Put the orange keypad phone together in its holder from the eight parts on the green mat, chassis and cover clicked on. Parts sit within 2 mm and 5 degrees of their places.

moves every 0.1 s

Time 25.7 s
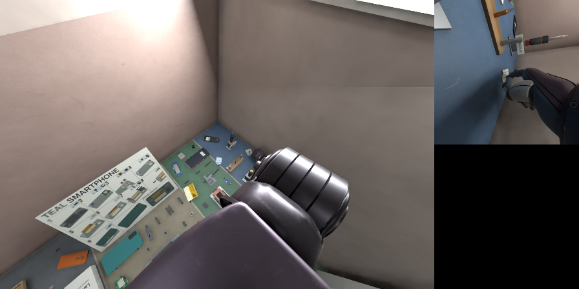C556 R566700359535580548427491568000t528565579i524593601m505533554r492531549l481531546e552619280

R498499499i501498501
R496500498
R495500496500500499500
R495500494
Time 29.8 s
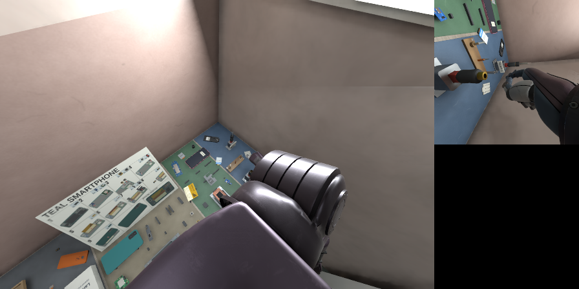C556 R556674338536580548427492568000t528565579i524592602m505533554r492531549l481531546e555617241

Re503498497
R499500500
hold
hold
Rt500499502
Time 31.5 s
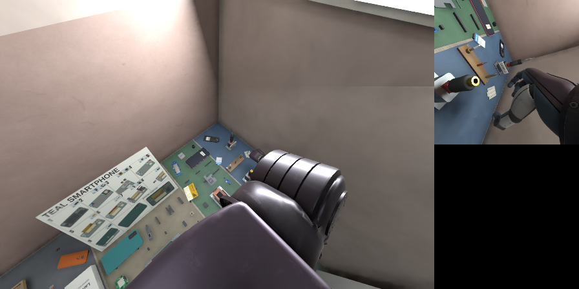C556 R555677343522593530433492574036t513505598i513572597m505536563r492533555l482532550e559618249

R499516526483513523500t500500498i500503500m501500500e520496548
R497523533491522519500t500501497i500499497e487509542
R493529538495529512500t500501499i501496497m500500499
R491531539491530506500t499501496i500498496m499500500
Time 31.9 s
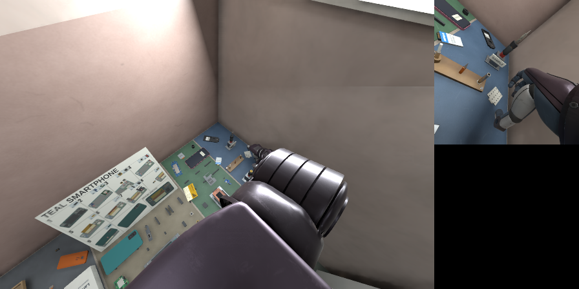C556 R553687355505599513462490592034t513507595i513571596m505536562r492533555l482533550e557619266

R491529533488524504500t500501499i500499500
R495524522490515504500t500504500i500497500m500500498r500500498l500500498
R499516511494508503500t500500501i500500499m501500500r500501500l500499500
R500507503t500503500i500497499m500500499r500501499l500500499
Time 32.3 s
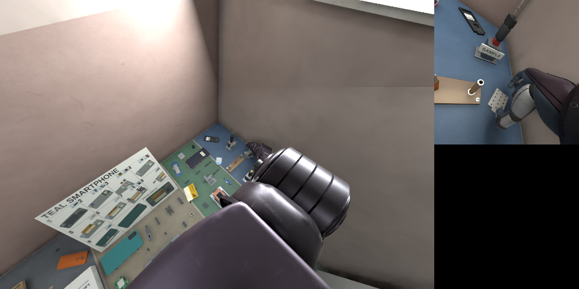C557 R552696363500600499481501598032t513509595i513570595m505536561r492534554l482533549e547620283

Rt500502500m500500497r500500498l500500498
Rt500499497i500502498m500500501r500500501l500500501
Rt500499500i500501500m500500501r500500501l500500501
Rt500501500i500498499m500500499r500500499l500501500
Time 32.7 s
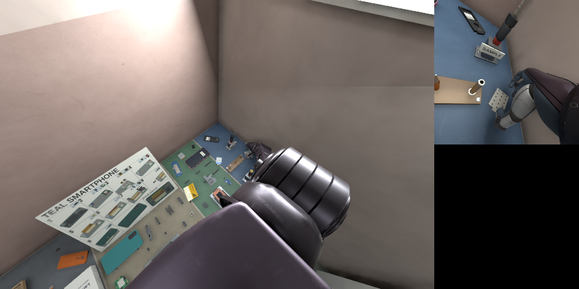C556 R552696363501600500481500598032t513509594i513570594m505536561r492534555l482533549e547620284

Rt500498499i500501499m500500501r500500501l500500501
Ri500502499
hold
hold
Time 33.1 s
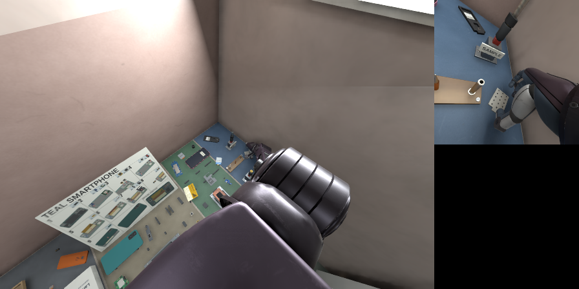C557 R552696363501600500481500598034t513507593i513571593m505536562r492534555l482533550e547620284

R500505500500500501500
R502511500
R502512500
R500511499
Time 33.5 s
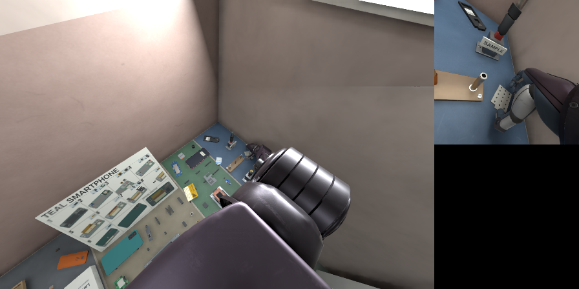C557 R552700363499600500481500598034t513507592i513571593m505536562r492534556l482533550e547618287

R499508499
R499506499
R499503500
R499502500
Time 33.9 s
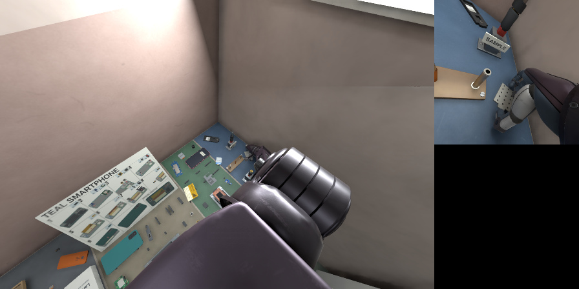C556 R552703363500600500481500598034t513507592i513571593m505536562r492534556l482533550e547617291

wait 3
Ri500501501
Rt501501501
hold
hold
Rt500506498i500496498
hold
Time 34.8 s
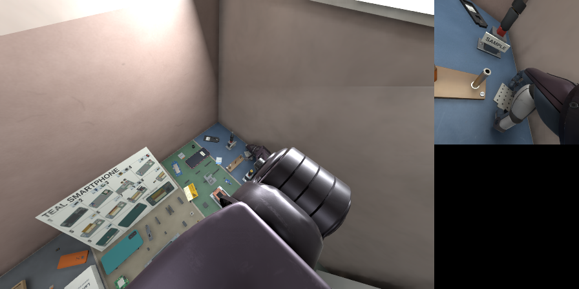C556 R553703364500600500481500598033t513508592i513571593m505536562r492534556l482533550e547617292

hold
Rt500506499i500495500
R499500498t500502500i500499500
R499501498t500504499i500496499m500500498r500500498l501500498
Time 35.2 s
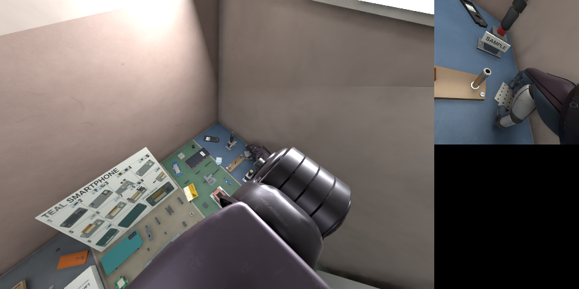C556 R552703363500600500481500598027t513513591i513567591m505536562r492534556l482533550e547617291

Rm500500497
Rr500500497
R499501499m500500497l500500498
R499502499m500500497r500500498
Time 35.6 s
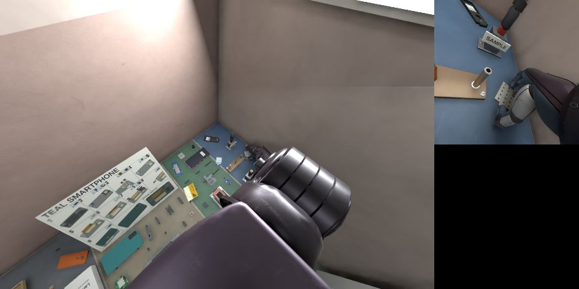C556 R552703363500600500481500598026t513513590i513568591m505536558r492534553l482533547e547617292

hold
Rt500503500m500500497r500500498l501501498
hold
hold
R499497500i501495500m500501499r500501498l500500498
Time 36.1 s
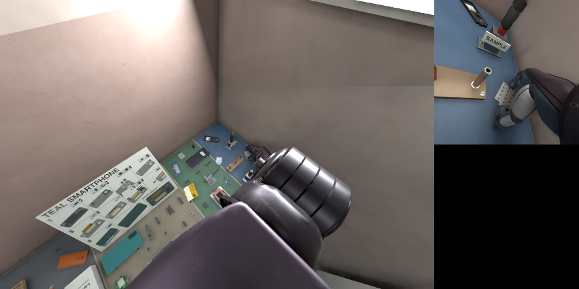C556 R553703364500600500481500598027t513513590i513568591m505536555r492534550l483534545e547617292

R499494499
R499491499
R499490498
R498489499t500505499i500495499r499501499l500501500
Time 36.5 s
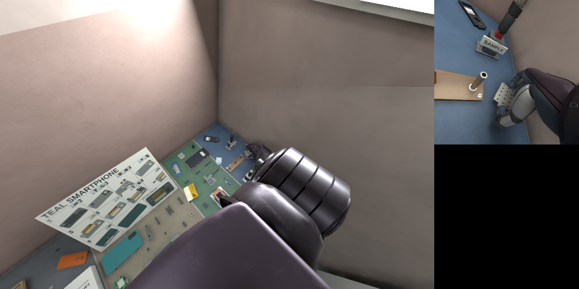C557 R552700363500600500481500598027t513513591i514567591m505537554r492535549l482534544e547618288

R498489499
R499492500
hold
hold
hold
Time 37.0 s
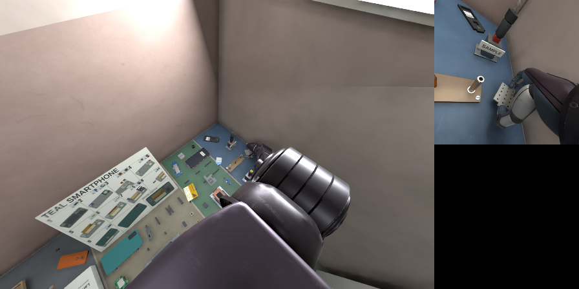C557 R552698363500600500481500598027t513513591i513567591m505537554r491535548l482534544e548619285

Re505498501
Re514495501
Re521492503
Re523490505
